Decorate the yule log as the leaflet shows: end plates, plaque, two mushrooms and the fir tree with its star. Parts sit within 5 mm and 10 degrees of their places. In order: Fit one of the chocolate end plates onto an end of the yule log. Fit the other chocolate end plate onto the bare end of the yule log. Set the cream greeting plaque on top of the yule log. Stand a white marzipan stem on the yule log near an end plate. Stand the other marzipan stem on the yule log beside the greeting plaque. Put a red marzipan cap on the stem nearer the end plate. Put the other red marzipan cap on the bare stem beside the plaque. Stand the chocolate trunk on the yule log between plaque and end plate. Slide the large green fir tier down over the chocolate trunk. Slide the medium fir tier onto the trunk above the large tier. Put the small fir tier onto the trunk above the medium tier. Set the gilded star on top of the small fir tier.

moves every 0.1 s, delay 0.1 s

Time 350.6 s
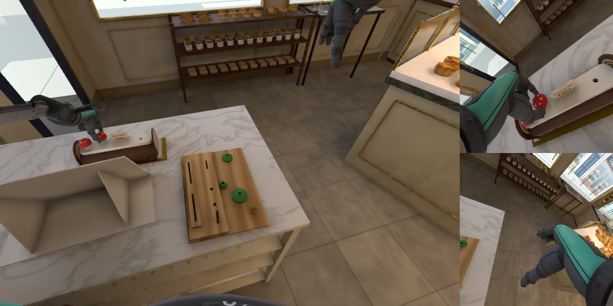C548 R555548371500600500510500599096t515488623i521606624m504606625r487607622l472604602e602528283 L383628389502600503526503404020t515478624i515431625m507456568r490459561l478459555e392544287

hold
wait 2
Lt500498500i500502500
Lt500501500i500501500
Li500499500
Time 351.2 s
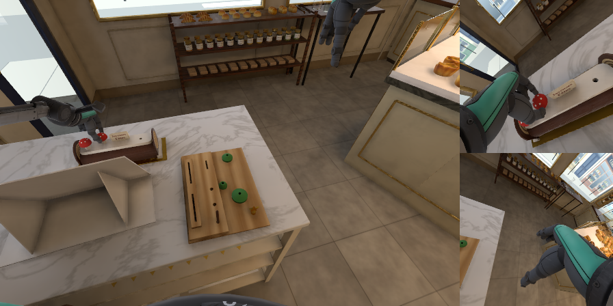C548 R555548371500600500510500599096t515488623i521606624m504606625r487607622l472604602e602528283 L382628389502600503526503404020t515478624i514430626m507456568r490459561l478459555e392544287

Lt500502500i500498500
Lt500502500i500497500
Lt500503500i500497500
Lt500506500i500493500m500500502r500500502l500500501
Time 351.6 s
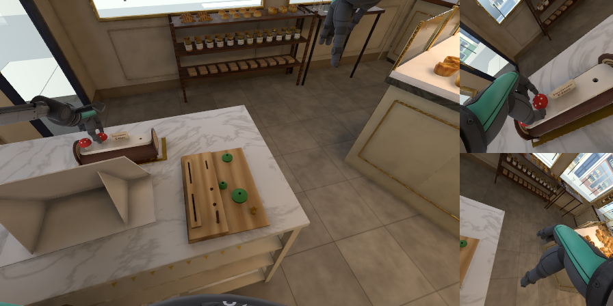C548 R555548371500600500510500599096t515488623i521606624m504606625r487607622l472604602e602528283 L382628389502600503526503404024t515481624i515427626m507456568r490459561l478459555e392544287

Lt500504500m500500504l500500502
Lm500501505r500501503
Lr500500502l500500502
Lm500500502r500500502
